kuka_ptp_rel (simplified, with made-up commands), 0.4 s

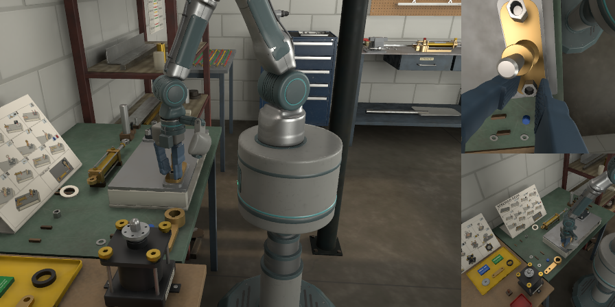R joints -36 21 134 -1 26 -32, 334 220 925, -1 -1 -100, -93 37 0, 28. Torso joints 207. Base. Camera 69 1198 1441, 10 -91 -41, -99 -11 0

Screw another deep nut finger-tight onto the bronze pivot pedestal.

PTP_REL {A1 1.30, A2 -1.13, A3 1.22, A4 0.20, A5 -0.70, A6 -46.61}
